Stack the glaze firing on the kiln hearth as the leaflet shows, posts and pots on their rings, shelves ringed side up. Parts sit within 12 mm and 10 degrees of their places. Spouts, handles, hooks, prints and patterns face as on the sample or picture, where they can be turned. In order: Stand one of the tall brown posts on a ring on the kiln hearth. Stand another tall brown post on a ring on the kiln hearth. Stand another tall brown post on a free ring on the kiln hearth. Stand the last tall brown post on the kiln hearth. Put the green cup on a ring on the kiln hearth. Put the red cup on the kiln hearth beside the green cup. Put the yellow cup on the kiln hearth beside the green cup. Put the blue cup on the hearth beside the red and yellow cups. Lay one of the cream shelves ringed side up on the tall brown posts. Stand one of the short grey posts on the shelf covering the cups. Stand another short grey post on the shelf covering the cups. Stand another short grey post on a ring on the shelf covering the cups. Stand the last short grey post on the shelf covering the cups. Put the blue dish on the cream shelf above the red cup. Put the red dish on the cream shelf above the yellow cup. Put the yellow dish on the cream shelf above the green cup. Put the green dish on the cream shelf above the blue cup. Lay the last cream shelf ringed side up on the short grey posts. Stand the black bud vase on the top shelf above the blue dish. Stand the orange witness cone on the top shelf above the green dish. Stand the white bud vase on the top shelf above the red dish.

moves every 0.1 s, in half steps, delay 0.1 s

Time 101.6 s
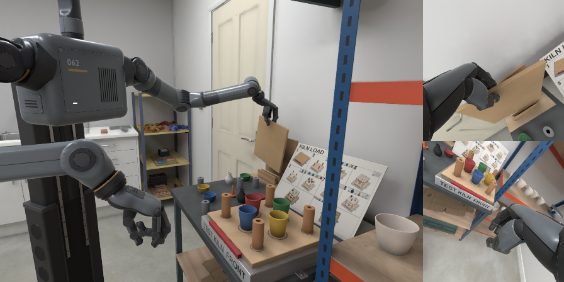C512 R465580368500600500599500517023t517528623i525567624m506567625r487540566e353529343 L572541560500600499406500466005t517461622i525440624m506440624r487458557e460513550

R499474503497492499500 L464442444500530500500
R501452506495482498500 L456450430500534500500
R505432511492474497500 L450458420498536501500
R508416516489470496500 L448466414498538501500
R511406519488466494500 L447472412498538501500e474508510
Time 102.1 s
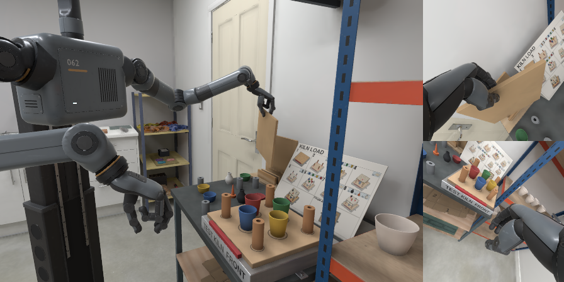C512 R467568370502600495595500531025t517526624i525568624m506568625r487540566e358523337 L561529543500600499400500496005t517461622i525440624m506440624r487458557e453514553

R514404520488464494500 L449476411498538501500e479508508
R516404524488464494500 L451478408498538501500e486508502
R519404522490466494500 L453480407498538501500e493508499
R524408522492466493500 L454484404498540501500e498506496
R529410524492464493500 L458484403496540502500e506504495
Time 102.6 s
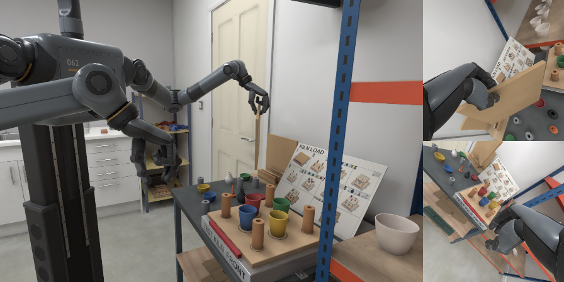C512 R472541376511598485579500561025t517526624i525568624m506568625r487540566e371512329 L548525518500600499405500532005t517461622i525440624m506440624r487458557e449516554

R538416528491464491500 L462482403496538502500e514500493
R547422533493466490500 L464484402498538501500
R556430538493466490500 L468484400498538501500
R563440543493466490500 L469484402498538501500
R563454554494464487500 L470482401498538501500
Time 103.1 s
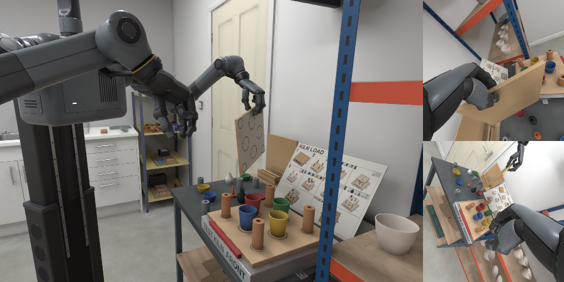C512 R486519386525595483554501584025t517526624i525568624m506568625r487540566e395506329 L538522492498600498424499565004t517461622i525440624m506440624r487458557e455515551

R561464562496464487500 L472482400496538502500
R549470574496466487500 L472484400496538502500
R533474584498466486500 L472484400498538501500
R515478592499464485500 L474484404498536501500
R501480595500464487500 L477484409498534501500
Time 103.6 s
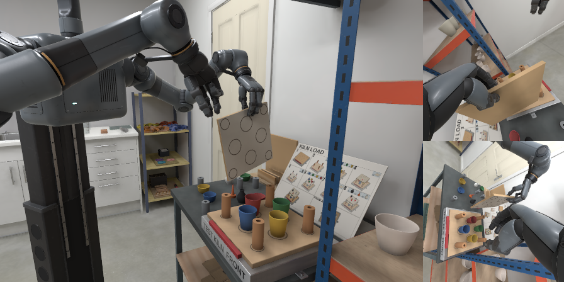C512 R501510407540591490522500597025t517526624i525568624m506568625r487540566e416504338 L531520465496600499452499588005t517461622i525440624m506440624r487458557e468513542

R491484593500466487500 L481484418498530501500
R487490588500468487500 L483484428498526501500
R491498578501472488500 L485488441498522501500
R497506563502476490500 L486490451497520499500
R505518542501482493500 L488490461497516499500
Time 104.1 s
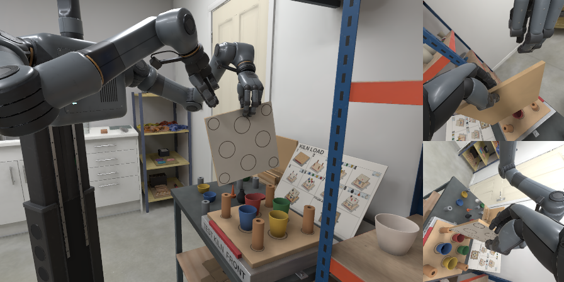C512 R501508431552586504492500600025t517526624i525568624m506568625r487540566e427504347 L526518445495600500477499597005t517461622i525440624m506440623r487458557e478512531

R509524524502486495500 L491490471498510501500
R505516511501490497500 L495492485
L496492495
hold
hold
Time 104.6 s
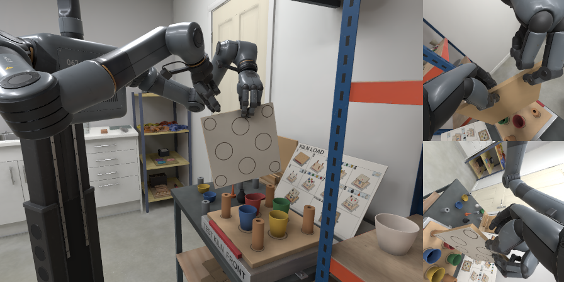C512 R503512436553584509483500599025t517526624i525568624m506568625r487540566e428505349 L525518439495600499483500599004t517461622i525440624m506440623r487458557e480512528

hold
hold
hold
hold
L496492500
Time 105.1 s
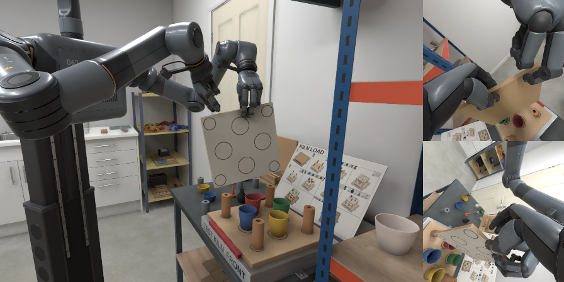C512 R503512436553584509483500599025t517526624i525568624m506568625r487540566e428505349 L525518440495600499483500599004t517461622i525440624m506440623r487458557e480512528

R493498499 L495490498
hold
R496498500
hold
hold
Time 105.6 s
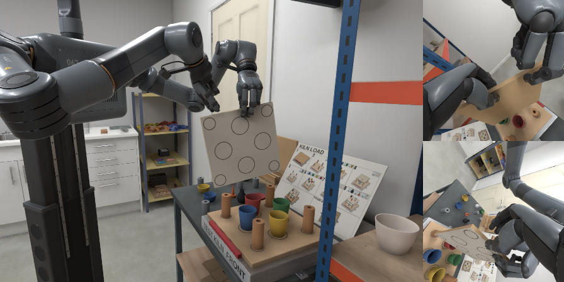C512 R502512436553584509483500599025t517526624i525568624m506568625r487540566e428506348 L525518439495600499483500599004t517461622i525440624m506440624r487458557e480512528

R507508497500494496500t500502500m500499500 L496492502
R516520492501490493500t500508499i500497500m500496499r500500499 L496492502
R517524494500492496500t500502500i500498500m500498500r500500501
R516524497t500505499i500497500m500497499r500499500
R518526500t500498500i500499500m500500501r500500501
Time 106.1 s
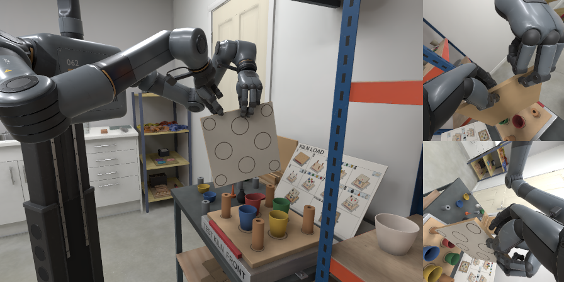C512 R506516435555582512478501597019t517530623i525566624m506565624r487540566e427507349 L525518440495600499483500599004t517461622i525440624m506440624r487458557e480512528

R518528505t500501500i500498500m500498500
R513522505t500502500i500496500m500496500
R505514502t500503501i500496500m500495500
Rt500503500i500495500m500495500
R496500502t500503500i500495500m500500501
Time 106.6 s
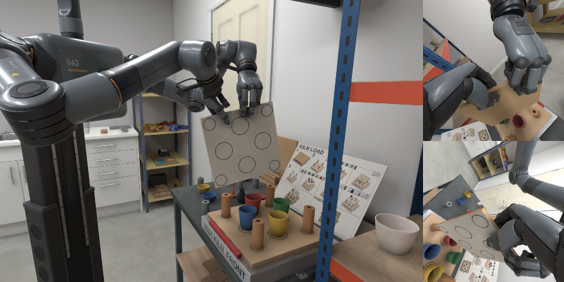C512 R511522435555582512478501597012t517533624i525562625m506561625r487540567e428509351 L525518440495600499483500599004t517461622i525440624m506441623r487458557e480512528

Rt500505500i500495500m500501500
Rt500499500i500495500
Rt501510497i500494498m500493497r500500499
R497498499t503523490i499488495m500487494r500500497
Rt504534484i499485493m500483492
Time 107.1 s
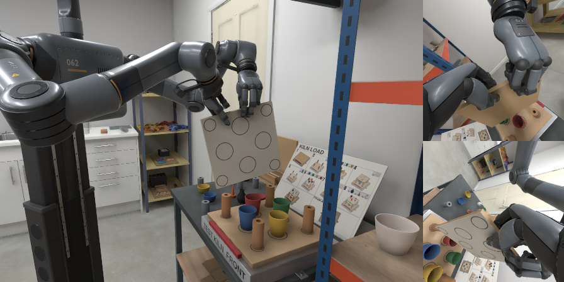C512 R511522436555582512478501598007t517535623i524557625m506558624r487540566e428509351 L525518440495600499483500599004t518461622i525440624m506441623r487458557e480512528

Rt504532485i499484493r500500497
R497498499499500503500r500500497 L497492499499502503500
R500494500496500515500t505531485i499483493r500500497 L500496500495502513500
R501488502493500528500r500500497 L504500503493500528500
R504486503493502532500 L504504505492500535500
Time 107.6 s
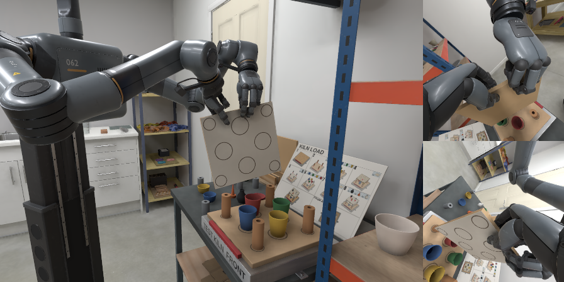C512 R510522435549587511477501597005t517536623i524557625m506558624r487540562e432505353 L525518439488599497484501599004t517461622i525440624m506441623r487458557e480512526

R505488502491502533500i499483492r500500497 L504504503492500535500
R506488499491500533500 L503504501491500533500
R504486500491500533500 L498504501491500533500
R504484500491502533500r500501498 L496506502492502535500
R507486501491502531500 L496510500493502532500t503479491i499511496m500510495r500499500
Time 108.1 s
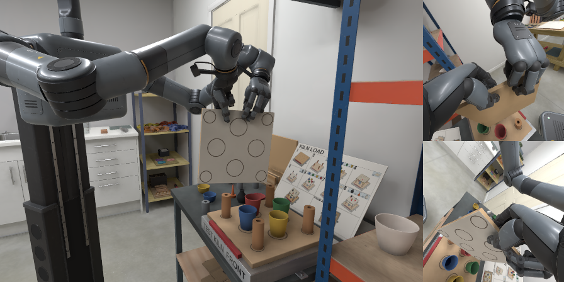C512 R511519436519598504477500597005t517537623i524557624m506558624r487540558e441496363 L526521440457590490483502598004t517461622i525440624m506441623r487458557e482514521

R504492500493502519500 L493506499496502520500t501493498i500504499m500503499r500499500
R502494499498502505500r500502499 Lt500501500i500499500m500499500r500501500
L491496500i500499500m500499500r500501500
Lt501501500i500498500m500498500
Lt501502500i500498500m500498500
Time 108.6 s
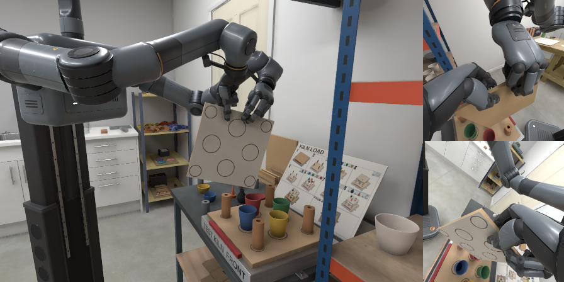C512 R511519436507600501478501597005t517537623i524557624m506558624r486543556e443493367 L525522439446583488483503599009t516463622i525437624m506439624r487458557e482515519

Lt501508500i501495500m500495500r500500502
R499492503 Lt500514501i501488500m500489500r500501505
Lt500513501i501490500r500502506
Li501494500m500494501r500501506
Lt500504500i500500501r500500505
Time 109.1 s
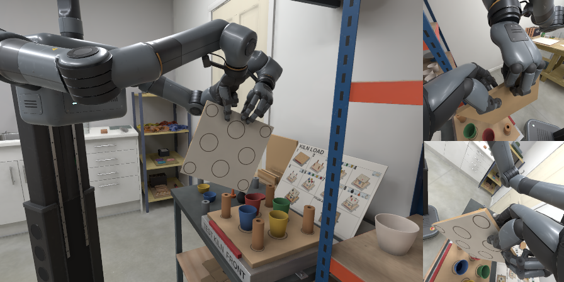C512 R511519436507600501478501598005t517537623i524557624m506558624r486543556e444493367 L525522440446583489483503599033t517476623i526426624m506428624r487460562e482515520

Lt500502500i500501500
Lr500500502
hold
L500496500
L507486501
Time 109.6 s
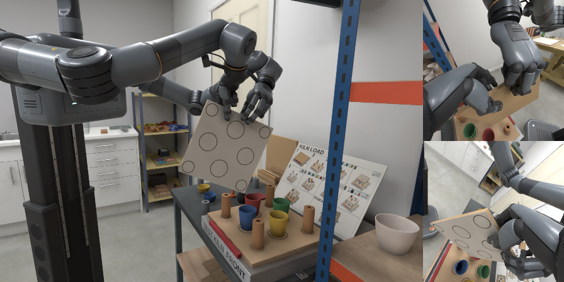C512 R511519435507600501478501598005t517537623i524557624m506558624r486543556e444493367 L525522440446583489483503599035t517479623i526427624m506427625r487460566e483514519

L513474505
L519462507
Rm500484491 L520458506
L512472503
hold
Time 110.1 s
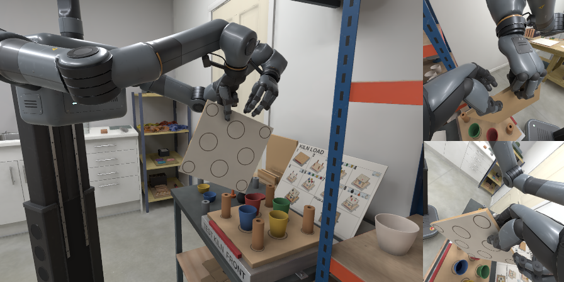C512 R511519436507600501478501598005t517537623i524557624m506558624r486543556e444493367 L530514441446583489483503599035t517479623i526427624m506427625r487460566e486509516

L496498502
hold
hold
hold
L499484521
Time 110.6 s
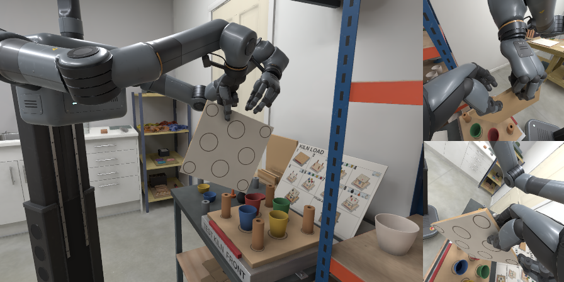C512 R511519436507600501478501598005t517536623i524557624m506558624r486543556e444493367 L530514441446583489483503599035t517479623i526427624m506427625r487460566e486509516

L501474544
L499482567
R496492502 L493500583500498500500e478494555
R497486493495494498500 L486520591500496500500e463494575
R499478480488488497500 L475540592500496500500e450506577
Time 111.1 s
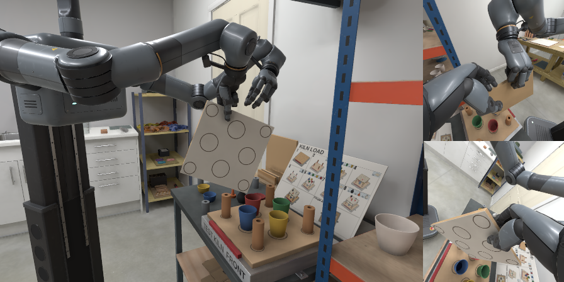C512 R511519435507600500477501597005t517536623i524557624m506558624r486543556e444492367 L531512457446584488482503598035t517479623i526427624m506427625r487460566e481507529

R502476468483484497500 L464558582500494500500
R503472456480480494500 L455570564500492500500
R502472448476474492500 L447578541501490502500
R502476444475472490500 L439582525501490502500
R501482442475472490500 L432582506500490500500
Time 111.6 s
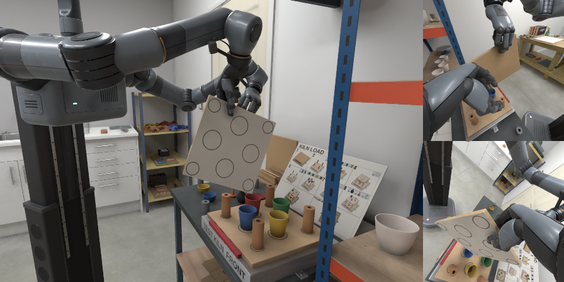C512 R513514424513598484459520589005t517536623i524557624m506557624r486543556e445484368 L520530475447583483474503597035t517479623i526427624m506427625r487460566e462516546

R500484445475472490500 L429582492500490500500e424546521
R498484445476474487500e491466477 L429580481500490500500e428544512
R497484444477474484500e486464467 L430578474502490499500e430534511
R494488441477472484500e482466462 L429576467505492491500
R490490443479472484500e477466458 L426574462509492482500
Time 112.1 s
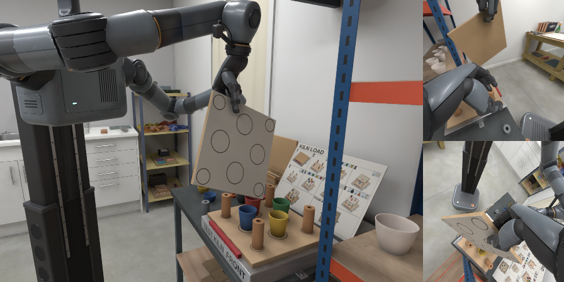C512 R514511407531590469442543569005t517536623i524557624m506557624r486543556e442476361 L501553471450584479465502594035t517479623i526427624m506427625r487460566e442525551

R486494447481474483500e470478452 L426572460513490476500
R480500454482476482500e471494454 L425570458513490472500
R472508474485478483500e470502457 L426568456514490469500
R464516495486480485500 L427570453517490470500e434520492
R459522517487478482500 L427570453517490470500e428530475
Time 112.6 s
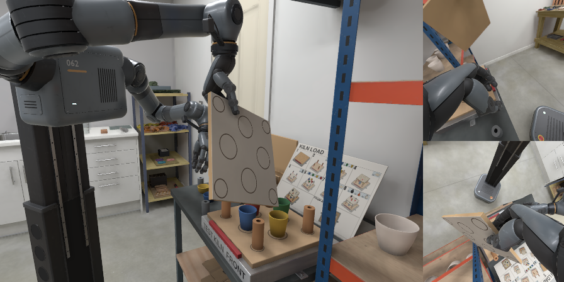C512 R510513395551579465436562546005t517535623i524557624m506557624r486543556e434475349 L482574459474596487457501590035t517479623i526427624m506427625r487460566e423529553

R459526535485474478500 L429568454517490470500e422538462
R462526545485472474500 L435564458516492473500e421542451
R468526549487472473500 L442560461515492475500e424536448
R475526550490472474500 L453552467510494484500e442524457
R479526550490472474500 L466540476e463514469
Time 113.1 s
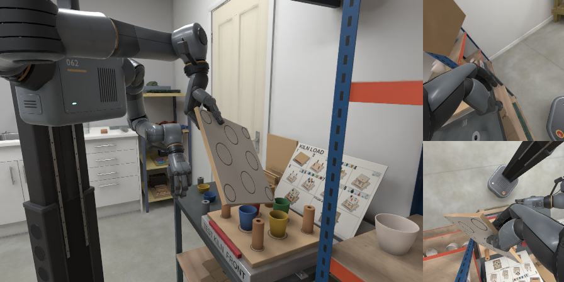C512 R502522405573562472442579522006t517535623i524557624m506557624r486543556e431479345 L464591447498600499449500586035t517479623i526427624m506427625r487460566e403539541

R485526552491472471500e502536504 L483522488501498497500e481506484
R491528551492474470500 Le496502495
R495532549494474469500
R499534545496472469500 L499500503
R503538539497472470500
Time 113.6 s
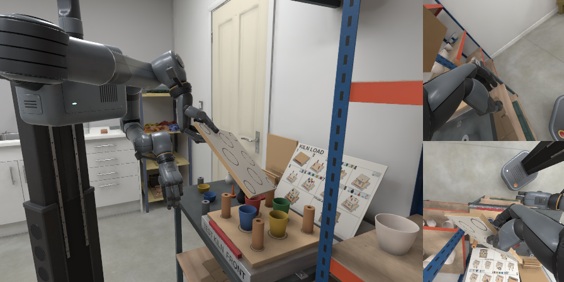C512 R501531419590541490459591503006t517535623i524558624m506558623r486543556e432487347 L462595445500600500448500586035t517479623i526427624m506427625r487460566e401540539

R508542531499472470500
R516546519500472467500
R520550510502472468500
R524550500504472467500
R527550492506472466500
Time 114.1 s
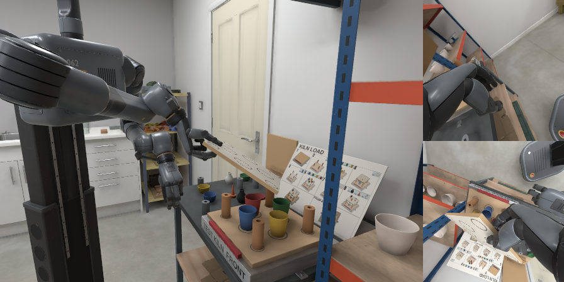C512 R506545426597518515482598495006t517535623i524558624m506558623r486543556e427497344 L462596445500600500448500586035t517479623i526427624m506427625r487460566e401540540

R528550484507472468500
R528550480509472469500
R528548475511472468500
R527546474511472468500
R529544473511470468500
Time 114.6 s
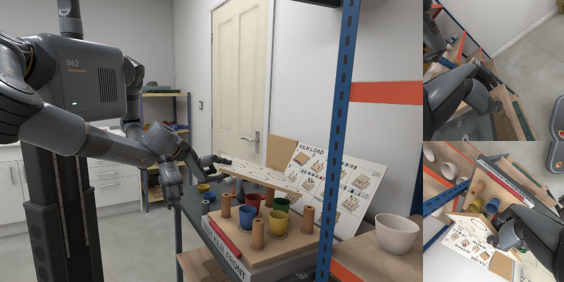C512 R514559423591493541507600501006t517536623i525558624m506558623r486543556e415511340 L462596445500600500448500586035t517479623i526427624m506427625r487460566e401540540

R530544475514470469500
R530546470516472473500
R528550462515476475500e412646613
R523550460513478481500e458594602
R521540470512478488500e502544574
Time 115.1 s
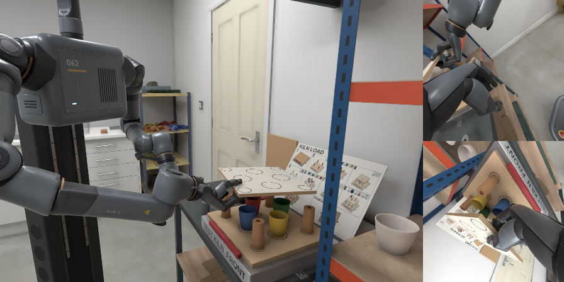C512 R522573416573471562525596516006t517536623i525558624m506559623r486543556e398541358 L462596445500600500448500586035t517479623i526427624m506427625r487460566e401540540

R519528480509480491500e526516550
R515520486507486492500e529504533
R507506492506494495500
R500494500505498496500
R496490502
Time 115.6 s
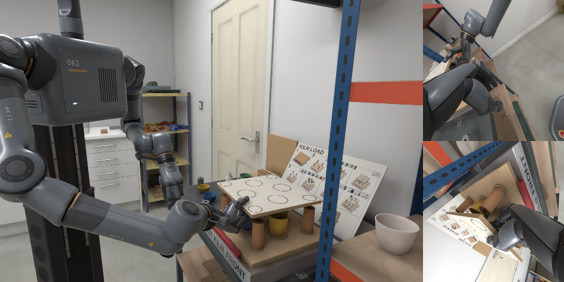C512 R526580411563467570525594522006t517536623i525558624m506559623r486543556e404541364 L462596445500600500448500586035t517479623i526427624m506427625r487460566e401540540

hold
hold
R500494500508500494500
hold
R497492504507500492500 L499500503
